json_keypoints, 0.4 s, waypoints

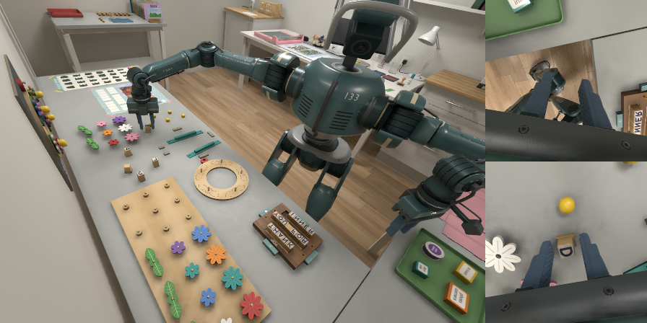R 391 -617 30, 0 0 -100, -77 64 0, 34. L 332 331 128, 1 1 -100, 76 -65 0, 34. Base. Camera 864 122 598, -66 -35 -66, -57 82 13
{"right": {"points": [391.5, -617.4, 149.7, 411.9, -634.7, 29.6, 370.6, -600.0, 29.7]}, "left": {"points": [331.1, 329.9, 248.0, 352.6, 313.5, 128.0, 311.5, 348.5, 128.0]}, "base": [0.0, 0.0, 0.000]}

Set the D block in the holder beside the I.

{"right": {"points": [391.4, -617.5, 149.6, 403.1, -627.3, 29.6, 379.4, -607.5, 29.7]}}
